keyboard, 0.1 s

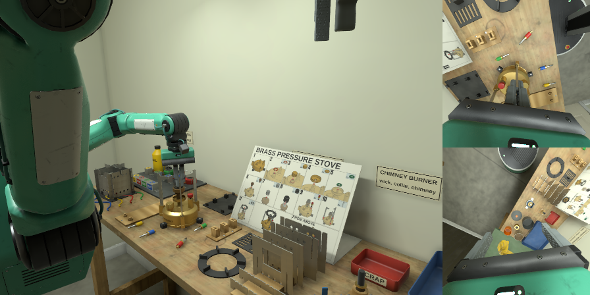R 147 -53 430, 0 100 0, 10 0 100, 110. L -159 368 1027, 0 100 1, -98 0 -22, 4. Base. Camera 548, -1 23 97, 100 4 0

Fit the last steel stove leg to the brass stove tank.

L> f2 x4
